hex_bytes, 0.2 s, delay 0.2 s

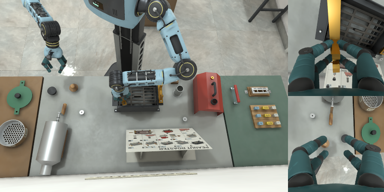R -405 947 495, -13 87 -48, -99 -15 0, 35, tips 19 -26 131, 19 25 131, -19 26 131, -19 -26 131. L -45 1000 369, 8 100 2, 94 -9 34, 5, tips 19 9 130, 19 -13 131, -19 -12 131, -19 9 130. Base. Camera 2026, 7 93 35, 100 -8 0

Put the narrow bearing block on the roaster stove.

7FD8047FF800800800B0180080080080080080080080080080080080087078688C81B7FC8D0FFF800800800800800800800800800800800800800800800
